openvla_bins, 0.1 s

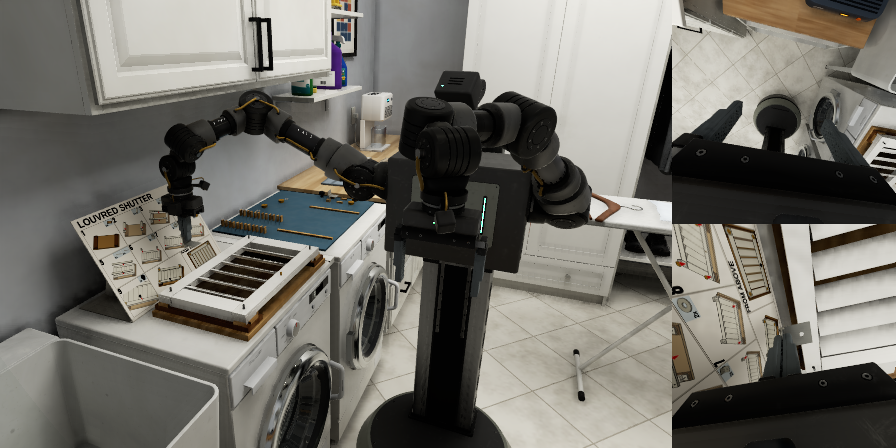R -436 34 1360, 0 93 37, 93 13 -34, 0. L 161 90 747, 0 93 36, -92 -15 37, 110. Base. Camera 692, 0 -93 -37

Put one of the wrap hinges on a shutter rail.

123 136 109 128 128 128 0 128 128 128 128 128 128 255 128 128 128
